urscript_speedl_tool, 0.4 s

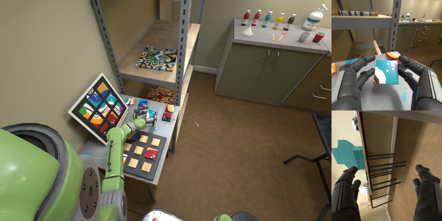R 230 914 -209, -7 36 -93, 3 93 36, 126, tips 18 -74 147, 18 74 147, -18 74 147, -18 -74 147. L -88 703 546, 56 30 78, 81 -1 -58, 52, tips 18 34 146, 18 -34 147, -18 -35 147, -18 35 147. Base. Head 20 51. Camera 1655, 0 78 63, 100 0 0

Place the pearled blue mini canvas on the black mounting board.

speedl(in_tool([0.000, 0.000, 0.001, 0.00, 0.00, 0.00]), a=5) # right
rq_move(0) # right
set_thumb([0.000, 0.000, 0.000]) # right
set_index([0.000, 0.000, 0.000]) # right
set_middle([0.000, 0.000, 0.000]) # right
set_ring([0.000, 0.000, 0.000]) # right
speedl(in_tool([-0.016, 0.022, -0.076, 1.06, 0.24, -0.24]), a=5) # left
rq_move(150) # left
set_thumb([0.000, 0.000, 0.000]) # left
set_index([0.000, 0.000, 0.000]) # left
set_middle([0.000, 0.003, 0.000]) # left
set_ring([0.000, 0.000, 0.000]) # left
set_base([0.000, 0.000, 0.000])
set_head([0.00, 0.00])
